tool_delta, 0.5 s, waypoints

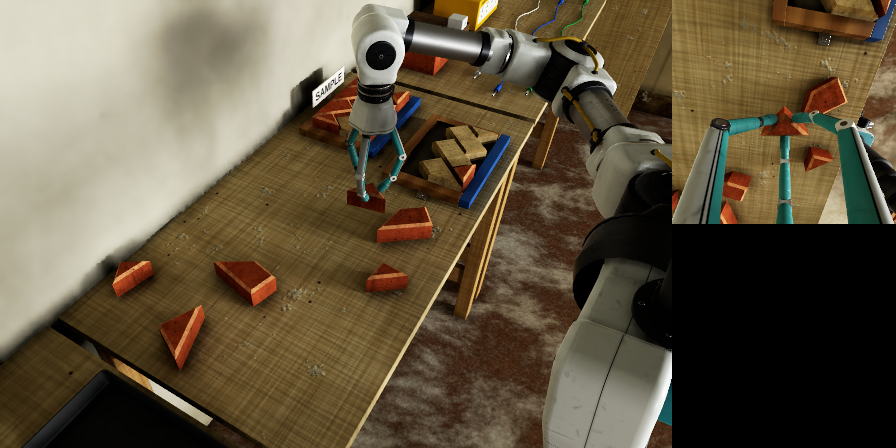R 65 665 807, 0 100 -1, 62 0 -79, 27, tips 0 -18 200, 18 10 200, -18 12 200. Base. Camera 774, 0 69 73, 100 0 0

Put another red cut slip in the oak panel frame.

R686445506500501516485t500514496i487492495m517488494 B500500500
